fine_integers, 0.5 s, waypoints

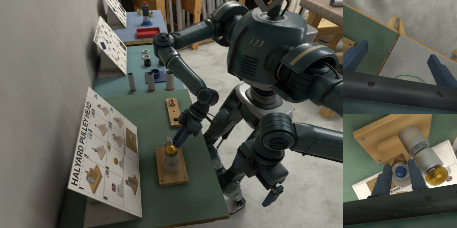R 418 109 109, 59 10 -80, 19 94 27, 31. L 311 389 211, 0 0 -100, -5 100 0, 110. Base. Camera 604 586 746, -24 -68 -69, -94 35 -2
41808,10904,10925,3584,24897,2601,3052,31052,38884,21133,766,-31363,46,11000,0,0,0

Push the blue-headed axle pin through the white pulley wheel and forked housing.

37425,9281,15254,3583,24895,2606,3052,31069,38900,21106,766,-31363,45,11000,0,3,-1
